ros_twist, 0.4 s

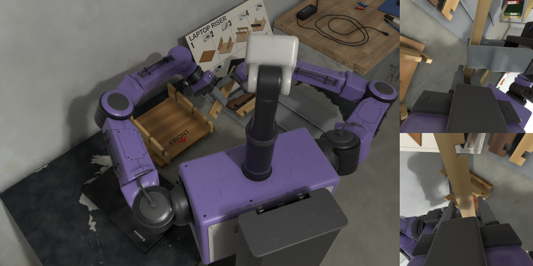R 521 -107 186, 36 61 -70, -46 -53 -71, 53. L 476 -73 178, -46 -53 -71, -46 -54 71, 16. Base. Camera -364 242 1113, 61 -17 -77, -31 -95 -4

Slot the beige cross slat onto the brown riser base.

right_twist: {linear: {x: -0.011, y: -0.024, z: 0.023}, angular: {x: -0.01, y: 0.02, z: 0.00}}
right_gripper: {position: 0.053}
left_twist: {linear: {x: 0.002, y: 0.004, z: 0.000}, angular: {x: 0.01, y: -0.01, z: -0.01}}
left_gripper: {position: 0.000}
cmd_vel: {linear: {x: 0.000, y: 0.000}, angular: {z: 0.000}}
